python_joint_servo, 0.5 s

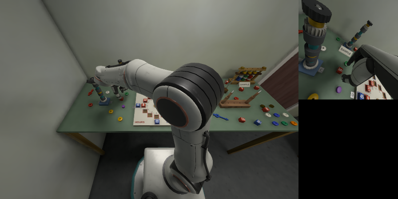R joints -47 13 104 -55 56 62, 537 371 858, -2 -1 -100, 99 -12 -1, 25, tips 21 34 177, 21 99 178, 9 62 105, -14 57 94, -30 55 85. Torso joints 348. Base. Head 0 50. Camera 18 158 1409, 64 0 -77, 0 -100 0
arm.servo_j([-0.814, 0.232, 1.808, -0.961, 0.970, 1.084])
arm.gripper.move(0.025)
arm.move_thumb(0.021, 0.034, 0.177)
arm.move_index(0.021, 0.099, 0.178)
arm.move_middle(0.009, 0.062, 0.105)
arm.move_ring(-0.014, 0.057, 0.094)
arm.move_little(-0.030, 0.055, 0.085)
torso.move(0.348)
base.move(0.000, 0.000, 0.000)
head.move(-0.001, 0.873)

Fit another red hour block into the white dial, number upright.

arm.servo_j([-0.823, 0.272, 1.794, -0.986, 0.951, 1.147])
arm.move_thumb(0.021, 0.034, 0.176)
arm.move_middle(0.009, 0.062, 0.106)
arm.move_ring(-0.014, 0.057, 0.093)
head.move(0.002, 0.874)
